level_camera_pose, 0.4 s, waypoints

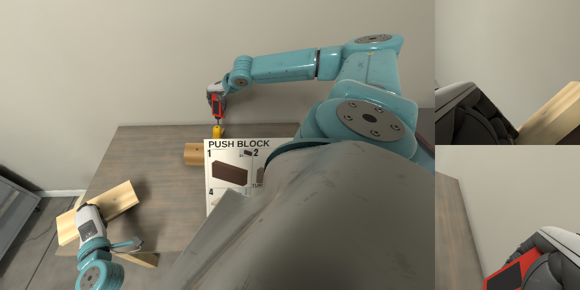R -7 436 573, -2 100 5, -64 -5 77, 32, tips -6 22 121, 17 66 124, 5 73 125. L -372 535 197, -45 71 55, 45 71 -55, 0, tips 21 -44 80, 17 -51 125, 6 -43 74. Base. Head -55 49. Camera 627, 0 76 65, 100 0 0
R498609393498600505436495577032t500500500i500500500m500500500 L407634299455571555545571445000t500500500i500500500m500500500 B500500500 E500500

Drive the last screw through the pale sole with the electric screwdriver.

R498609393498600505436495577018t521547481i503473489m500482494 L407636299456572554546570445000i501502499
